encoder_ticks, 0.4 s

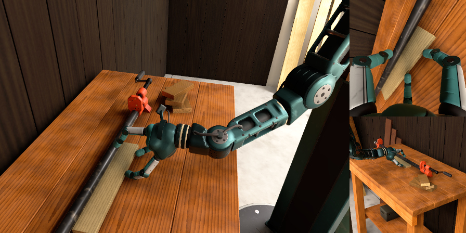R joints 12 17 55 -113 -39 -61, 595 -243 34, 52 -56 -64, -44 47 -77, 77, tips 0 -46 152, 40 23 152, -41 24 152. Torso joints 790. Camera 848 264 532, -51 -66 -55, -81 58 6
2188,2243,2676,759,1609,1354,77,0,-46,152,40,23,152,-41,24,152,790

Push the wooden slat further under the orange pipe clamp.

2204,2265,2640,726,1623,1387,76,0,-46,152,40,23,152,-40,23,152,790
